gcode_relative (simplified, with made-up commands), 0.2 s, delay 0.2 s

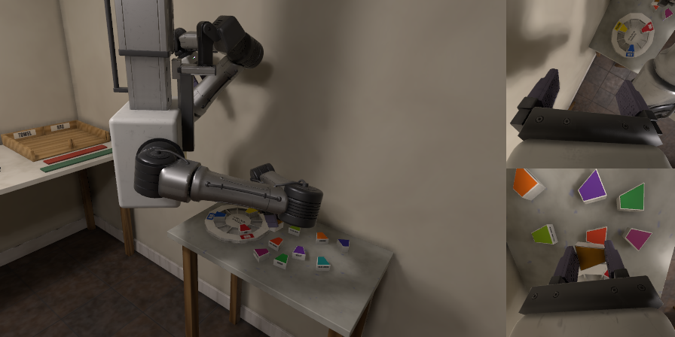R 410 -24 880, 31 -23 -93, -59 -80 0, 44. L 130 374 1297, 50 -4 -87, -39 -90 -18, 94. Base. Camera 181 -1030 1534, 12 91 -41, 99 -11 5

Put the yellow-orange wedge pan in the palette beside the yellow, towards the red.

T1 G91 G1 X-15.4 Y43.8 Z-6.4 A-0.2 B0.0 C-12.4 S33.9
